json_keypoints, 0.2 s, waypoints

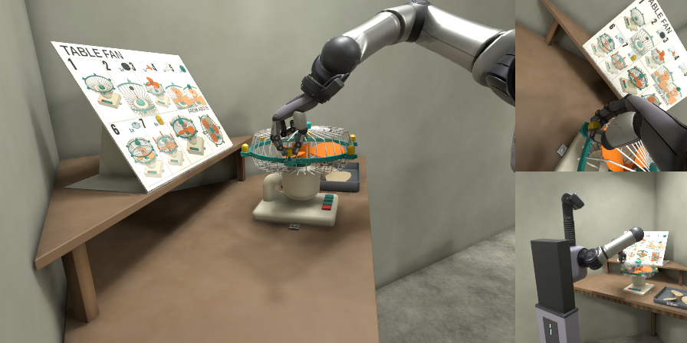R 484 -95 957, 0 0 -100, 100 0 0, 7, tips 13 28 104, 20 48 105, 6 48 105, -9 36 47. Base. Camera 349 541 1096, 30 -92 -27, -95 -30 -4
{"arm": {"points": [484.6, -94.5, 1077.2, 470.7, -94.7, 957.3, 498.1, -94.8, 957.2], "thumb": [13.0, 28.0, 104.2], "index": [20.1, 47.6, 105.2], "middle": [5.6, 48.3, 104.7], "ring": [-8.7, 36.4, 47.2]}, "base": [0.0, 0.0, 0.000]}

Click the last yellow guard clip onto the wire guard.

{"arm": {"points": [485.3, -94.6, 1083.2, 474.2, -94.8, 963.3, 494.2, -94.8, 963.1], "thumb": [15.4, 43.5, 98.9], "index": [18.8, 40.3, 102.3], "middle": [4.8, 38.8, 100.1], "ring": [-8.7, 36.5, 47.2]}, "base": [-0.1, -0.1, 0.000]}
